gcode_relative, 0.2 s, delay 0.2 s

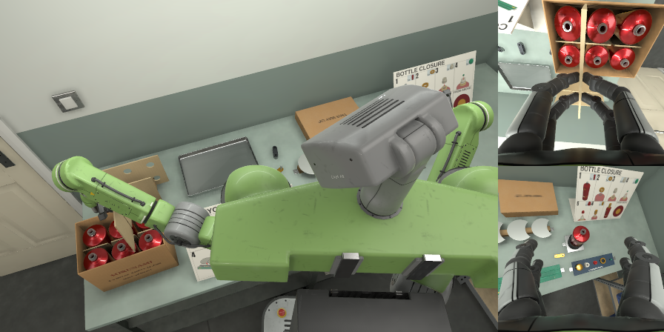R 554 -374 427, 64 -14 -75, 13 -95 29, 126, tips 18 -74 147, 18 74 147, -18 74 147, -18 -74 147. L 259 672 376, 21 4 -98, -39 92 -4, 0, tips 18 7 146, 18 -7 146, -18 -8 146, -18 6 146. Base. Camera -240 165 1297, 57 8 -82, 5 -100 -6

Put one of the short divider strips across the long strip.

T1 G91 G1 X-0.4 Y-0.2 Z0.2
T2 G91 G1 X-6.1 Y-2.8 Z-5.4 A1.0 B-2.4 C-0.1 S0.0
